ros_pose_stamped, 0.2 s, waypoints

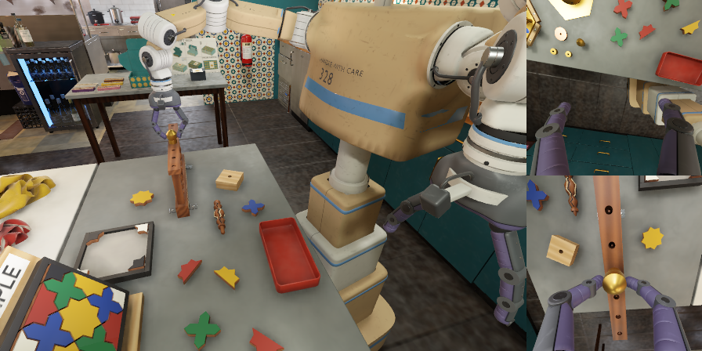R 486 -338 213, 0 0 -100, 94 -33 0, 29, tips 0 -23 145, 0 23 147. L 307 431 322, 0 0 -100, 0 -100 0, 126, tips 0 75 146, 0 -74 147. Base. Camera 608 523 599, -39 -73 -56, -88 47 0
right_pose: {position: {x: 0.4863, y: -0.3380, z: 0.2134}, orientation: {x: -0.815, y: -0.580, z: -0.002, w: 0.000}}
right_gripper: {position: 0.0286}
right_thumb: {thumb_x: 0.0000, thumb_y: -0.0225, thumb_z: 0.1455}
right_index: {index_x: 0.0000, index_y: 0.0227, index_z: 0.1466}
left_pose: {position: {x: 0.3071, y: 0.4313, z: 0.3216}, orientation: {x: 1.000, y: 0.000, z: -0.001, w: 0.000}}
left_gripper: {position: 0.1261}
left_thumb: {thumb_x: 0.0000, thumb_y: 0.0746, thumb_z: 0.1460}
left_index: {index_x: 0.0000, index_y: -0.0741, index_z: 0.1465}
base: {forward: 0.0000, left: 0.0000, turn_left: 0.000}

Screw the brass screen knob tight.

right_pose: {position: {x: 0.4871, y: -0.3379, z: 0.2131}, orientation: {x: -0.781, y: -0.625, z: -0.001, w: 0.001}}
right_gripper: {position: 0.0353}
right_thumb: {thumb_x: 0.0000, thumb_y: -0.0265, thumb_z: 0.1455}
right_index: {index_x: 0.0000, index_y: 0.0277, index_z: 0.1466}
left_pose: {position: {x: 0.3070, y: 0.4312, z: 0.3217}, orientation: {x: 1.000, y: 0.000, z: -0.001, w: 0.000}}
